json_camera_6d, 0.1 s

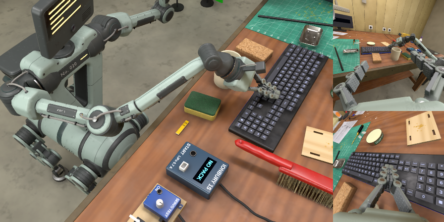R 307 -51 957, 81 35 48, -36 93 -7, 0. L 102 -445 1116, 49 73 -48, -80 16 -58, 116. Camera 1693, -4 -63 -78
{"right": {"position": [0.307, -0.051, 0.957], "rotation": [0.469, 0.121, -0.875, -0.362, 0.930, -0.065], "gripper": 0.000}, "left": {"position": [0.102, -0.445, 1.116], "rotation": [0.344, -0.666, -0.662, -0.801, 0.160, -0.577], "gripper": 0.116}}

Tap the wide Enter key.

{"right": {"position": [0.304, -0.062, 0.944], "rotation": [0.469, 0.121, -0.875, -0.361, 0.930, -0.065], "gripper": 0.000}, "left": {"position": [0.102, -0.446, 1.116], "rotation": [0.344, -0.666, -0.662, -0.801, 0.160, -0.577], "gripper": 0.116}}
